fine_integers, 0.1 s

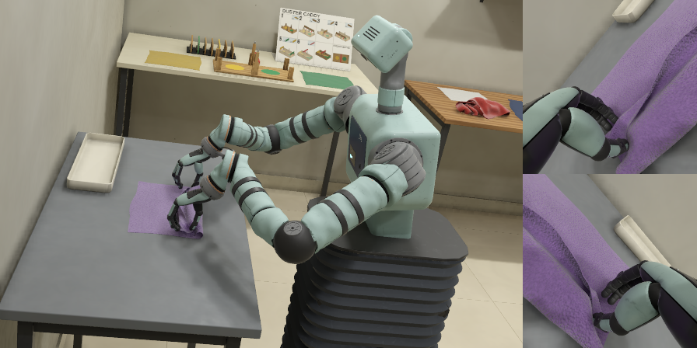R 531 -133 21, 0 0 -100, 100 1 0, 23, tips 12 21 104, 18 57 105, 4 56 105. L 531 116 22, 0 1 -100, -100 0 0, 23, tips 13 -21 105, 18 -57 105, 3 -57 105. Base. Camera 583 1605 811, -13 -91 -38, -98 8 16
53053,-13254,2073,-22129,-22266,-59,2269,1246,2145,10440,1771,5698,10523,388,5649,10526,53080,11554,2152,-22189,22185,80,2293,1284,-2131,10463,1800,-5688,10522,329,-5681,10541,0,0,0

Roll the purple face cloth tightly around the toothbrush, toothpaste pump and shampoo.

54278,-13260,3009,-22123,-22268,-58,3343,1246,1445,10440,1771,6498,10523,388,6449,10526,54404,11532,3090,-22197,22183,83,3330,1284,-1431,10463,1799,-6488,10522,329,-6482,10541,-3,2,-1
